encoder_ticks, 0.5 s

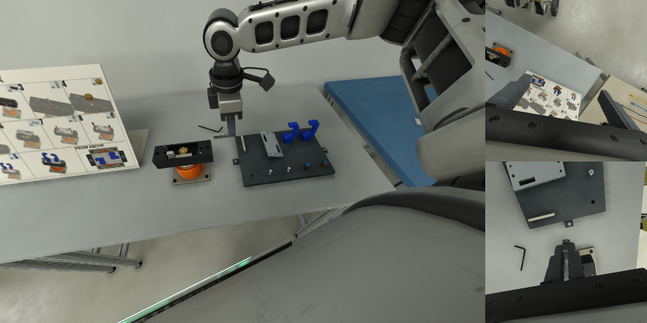R joints 104 36 -106 105 99 -80 -9, 425 -129 150, 0 -1 -100, -97 24 0, 8. L joints 2 142 16 78 141 -111 5, 325 393 494, 0 0 -100, 0 100 0, 110. Torso joints 454. Base. Head -23 54. Camera 107 -28 457, 54 -23 -81, -39 -92 0
3234,2458,845,3247,3177,1132,1946,8,2071,3660,2226,2937,3652,786,2103,110,454,0,0,2048,1787,2667

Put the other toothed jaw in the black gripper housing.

3217,2236,876,3061,3213,1125,1981,0,2071,3661,2227,2936,3653,785,2103,110,454,0,0,2048,1788,2666
